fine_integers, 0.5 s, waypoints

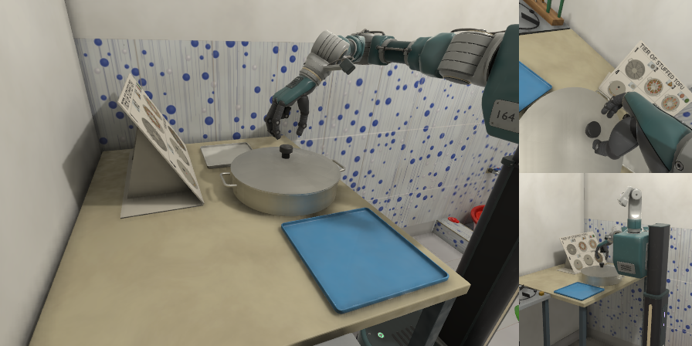R 453 -305 963, 1 -1 -100, 100 2 1, 50, tips 15 14 124, 24 79 125, 7 79 125, -10 40 65, -21 39 59. Base. Camera 787 320 1194, -34 -83 -45, -93 37 3
45325,-30508,96349,21920,22335,58,5049,1459,1367,12423,2358,7902,12539,655,7929,12521,-970,3976,6538,-2110,3874,5939,0,0,0

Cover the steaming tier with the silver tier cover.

45319,-30467,104207,21921,22348,42,5034,1468,1415,12423,2407,7930,12540,658,7913,12517,-975,3952,6550,-2077,3876,5939,5,20,-1
